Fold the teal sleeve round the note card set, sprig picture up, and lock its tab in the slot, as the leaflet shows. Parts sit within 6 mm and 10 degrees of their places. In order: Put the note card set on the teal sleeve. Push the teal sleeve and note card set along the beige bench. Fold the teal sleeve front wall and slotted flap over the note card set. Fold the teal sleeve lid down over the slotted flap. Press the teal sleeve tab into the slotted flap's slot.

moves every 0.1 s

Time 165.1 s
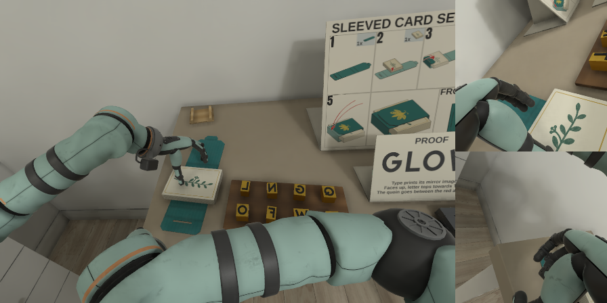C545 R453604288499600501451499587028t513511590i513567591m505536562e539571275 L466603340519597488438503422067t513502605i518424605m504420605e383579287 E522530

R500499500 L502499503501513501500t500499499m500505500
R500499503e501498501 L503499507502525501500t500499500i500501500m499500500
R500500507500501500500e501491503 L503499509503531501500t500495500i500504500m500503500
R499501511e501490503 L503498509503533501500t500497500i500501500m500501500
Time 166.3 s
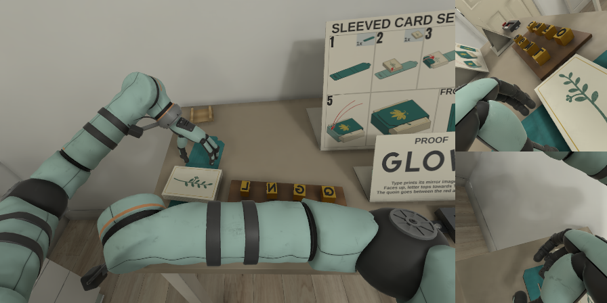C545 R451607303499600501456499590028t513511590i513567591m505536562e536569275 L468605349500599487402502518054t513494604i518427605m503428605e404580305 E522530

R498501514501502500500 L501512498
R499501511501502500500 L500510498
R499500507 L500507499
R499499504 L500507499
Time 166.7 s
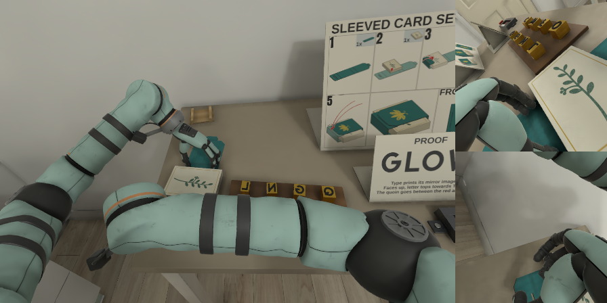C545 R450608310499600502459498591028t513511590i513567591m505536562e534569275 L469610350500599488402502519055t513495604i518427605m504427605e405583305 E522530

R500499503 Lm500500501
hold
hold
L499507499t499499500
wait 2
Lt499498501m499499502
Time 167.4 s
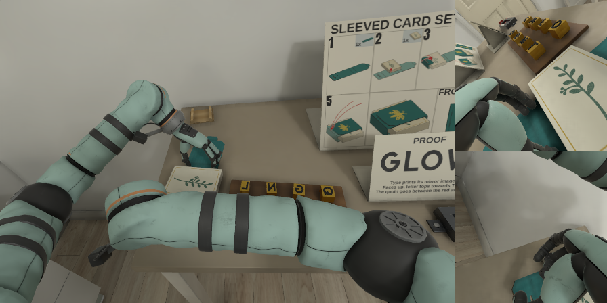C545 R450608311499600502459498591028t513511590i513567591m505536562e533569276 L469610350500599488402502519055t513495604i518427605m504427604e405583306 E522530

R500499501
hold
hold
hold
R501503501e501498501
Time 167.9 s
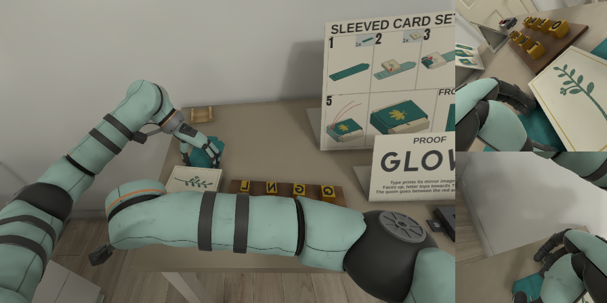C544 R450608311499600502459498591028t513511590i513567591m505536562e533569276 L469610350500599488402502519055t513495605i518427605m504427605e405583306 E522530

R502508502e501497501
R501509503e501498501
R501508502e500497501
R501507501e500496501
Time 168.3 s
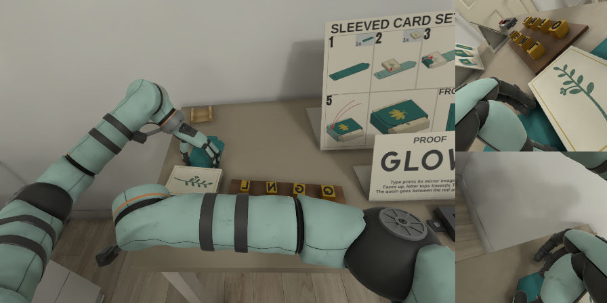C545 R450612312499600502459498591028t513511590i513567591m505536562e534568276 L469609350500599488402502519055t513495605i518427605m503427605e405583306 E522530

R501505501e500495501
R501502502e500494501 Lt499498499
R501501504e500494501 Lm499498501
R501501506e500497501
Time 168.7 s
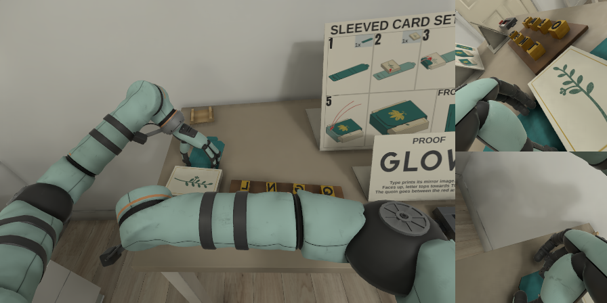C544 R450614313499600502459498591028t513511590i513567591m505536562e533565277 L469610351500599488402502519055t513495604i518427605m503427605e405583306 E522530

R502501506e500500501
R502500504
R502498504 Lm500499502
R502497503t498502500 Lt500498501
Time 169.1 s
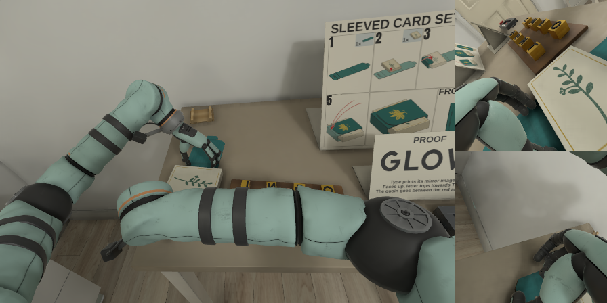C545 R450613314499600502459498591030t515509591i513567591m505536562e534564277 L469609350501599488402503519055t512495604i518427605m503427605e405583306 E522530

R502496503
R502495503t496503499
R502494503500500500500
R502494503t495504498
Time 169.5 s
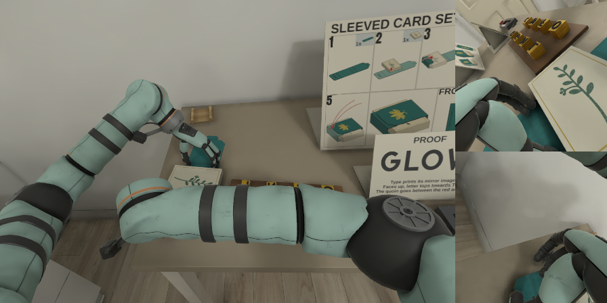C545 R450612314499600502459498591030t516509591i513567591m505536562e534564277 L469609350500599488402503519055t512494605i518427605m503427605e405583306 E522530

R502495504t494504498 Lt500498500
R501499502
R501502500t494504498
R502503499t494504498
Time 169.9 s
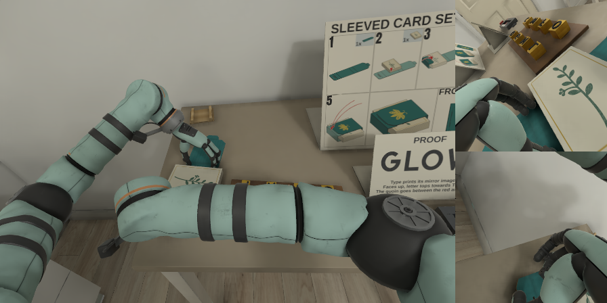C545 R450611314499600502459498591028t514511591i513567591m505536562e534563277 L469609351501599488402503519055t511494604i518427605m503426605e405583306 E522530

R502503498 Lt502498500
R501503498
R501502498 Lm501500501
R501502499 Lt503498501
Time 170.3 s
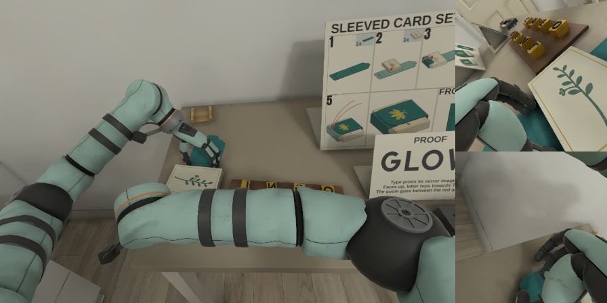C545 R450613313499600502459498591026t510513590i513567591m505536562e534564277 L469609350501599488402503519055t512494604i518427605m503427605e405583306 E522530

R501502500t499500499
R501501502
R502500504t500499500
R502500506t500499500 Lt503499500
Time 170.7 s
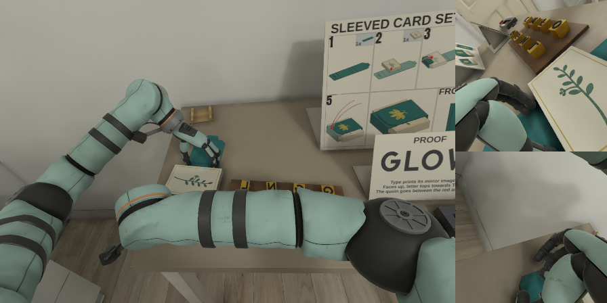C545 R450613313499600502459498591027t511512590i513567591m505536562e533565277 L469609351500599488402502519054t512494605i518427605m504427605e405583306 E522530

R502500507t500499500
R502499505 Lt504499500
R502498504
R502497503
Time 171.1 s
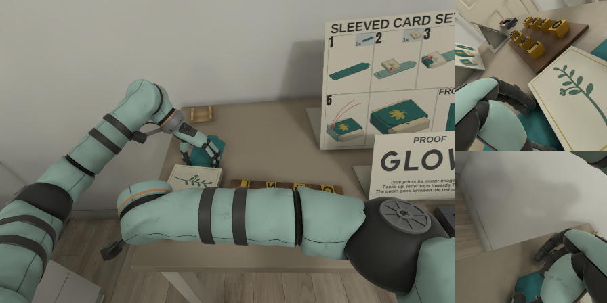C545 R450613314499600502459498591030t514509591i513567591m505536562e533565277 L469609351500599488402502519055t512494605i518427605m504427605e405583306 E522530

R502496503
R502494504t497503498 L499508498499500501500t505499500
R502493504 Lm500500501
R503493505t497504498
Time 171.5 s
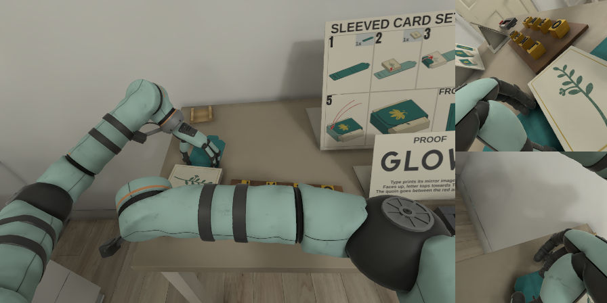C545 R450612314499600502459498591030t514509591i513567591m505536562e533564277 L468609351500599489402502519055t512494604i518427605m503426605e405583306 E522530

R503493506t496504498
R503492508
R503492509t495505498e501501500
R503494509e501503499 Lm501501501
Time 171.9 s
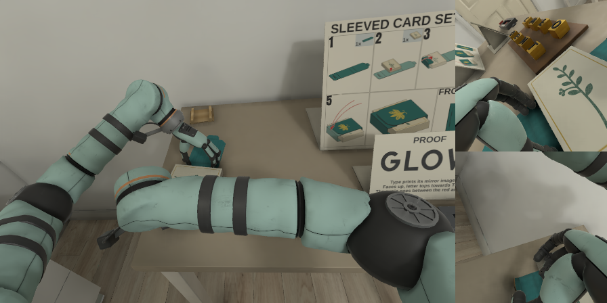C545 R450608316499600502459498591029t514510591i513567591m505536562e533562277 L468609351500599489402503519055t512494604i518427605m503426605e405583306 E522530

R503498509t495504498 Lt505499501
R503500509
R503500507
R502498498t498499500e503494502
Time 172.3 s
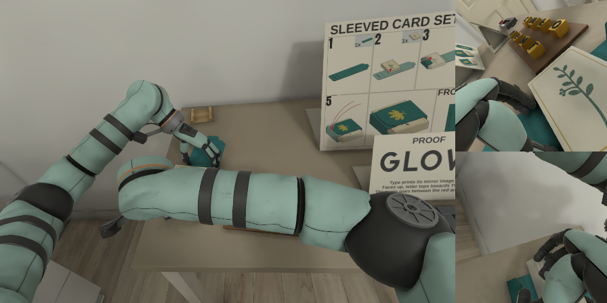C544 R451606319499600501459498591024t511515589i513567591m505536562e533562277 L469610351500599489402502519055t513494605i518427605m504427605e405583306 E522530

R503494488e507488503
R512492476501501498500t501497501e514476505 Lm500501501
R523493468502503495500t503497501e518462506 Lt503500500
R530494464502504493500e518464504
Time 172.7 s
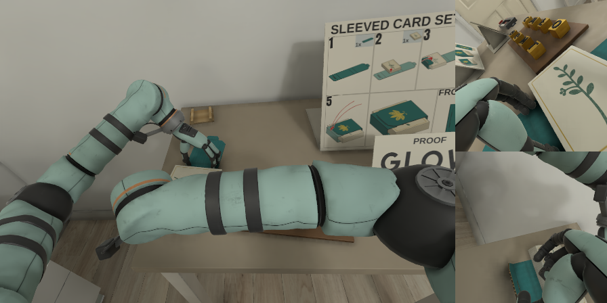C545 R456604310502600504461497592026t511513590i513567591m505536562e539551279 L468609350500599489402502519055t513494605i518427605m504427605e405583306 E522530

R532495464501504492500e517473501
R532496465500504492500 Lm500501501
R529496467500503493500
R521497475500502494500
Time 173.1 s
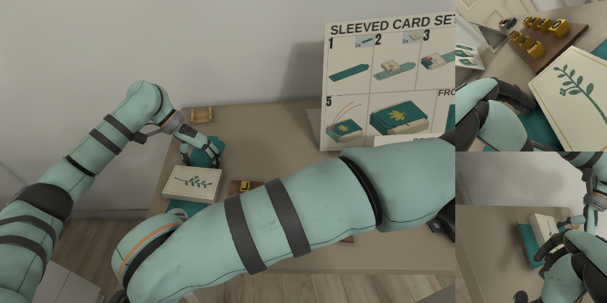C544 R470603295512599506466499594028t512511590i513567591m505536562e545541279 L469610351500599489402502519055t513494605i518427605m504427605e405583306 E522530

R513497485500502496500
R507498493
hold
Lt503500500m499501501
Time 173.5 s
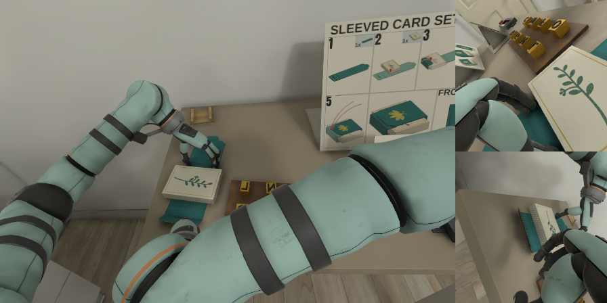C544 R474602291516599506467500594028t512511590i513567591m505536562e546538279 L468610351500599488402502519055t513494605i518427605m504427605e405583306 E522530

hold
Rt501500500
Rt513507502i500506502m500500505
Rt533521502i501523506m499508526
Rt543539493i505541498m497544543
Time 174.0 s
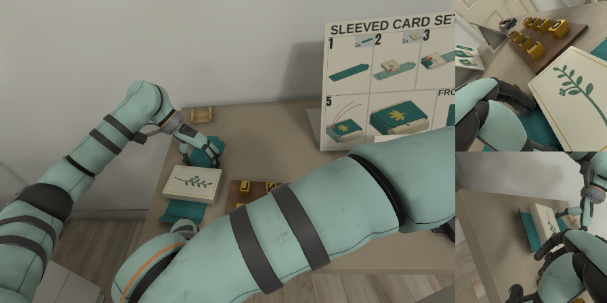C544 R474602291516599506467500594026t526517593i513575595m505536570e546538279 L469610351500599488402502519055t513494604i518427605m503427605e405583306 E522530

Rt535552480i506544489m498581526 Lt503499500
Rt510556471i507528487m500581501 Lm500501501
Rt491543475i506513491m500552484
Rt489523485i504504496m501521486
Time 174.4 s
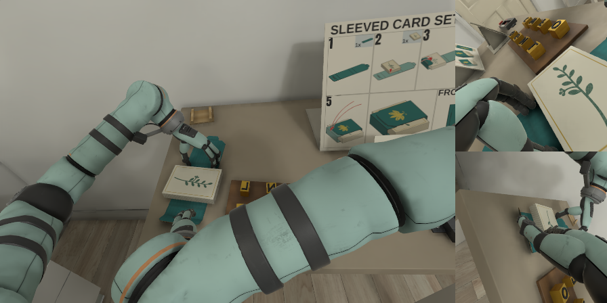C544 R474602291516599506467500594029t559577567i520617585m504620594e546538279 L469610351500599488402503519055t513494604i518427605m503427605e405583306 E522530

Rt492506498i502499501m500501499
Rt495495508i502491508m500460516 Lm500502501
Rt489488514i502482514m500418500
Rt481484514i502479513m501417466 Lt502499501
